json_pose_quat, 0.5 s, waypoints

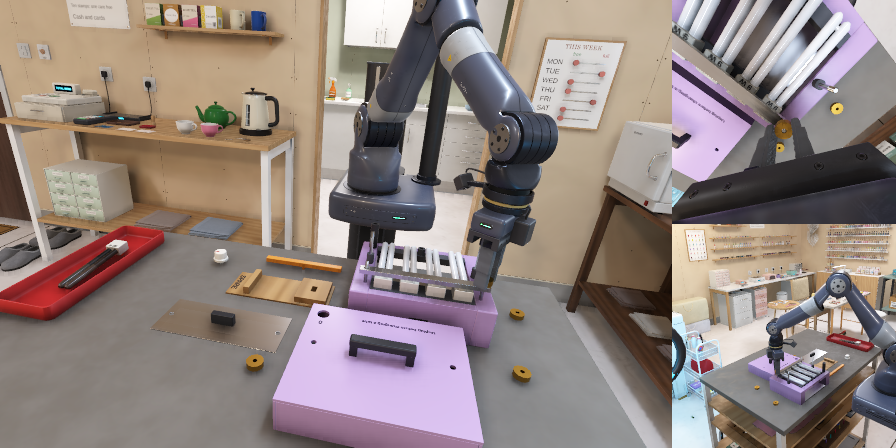R 522 237 986, -1 -1 -100, -85 53 0, 23. Base. Camera 1094 84 1290, -91 -16 -39, -20 98 6
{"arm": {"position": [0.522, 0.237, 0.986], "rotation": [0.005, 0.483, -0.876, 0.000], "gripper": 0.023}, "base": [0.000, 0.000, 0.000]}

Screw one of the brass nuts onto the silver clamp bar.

{"arm": {"position": [0.522, 0.237, 0.985], "rotation": [0.004, 0.461, -0.887, 0.000], "gripper": 0.034}}
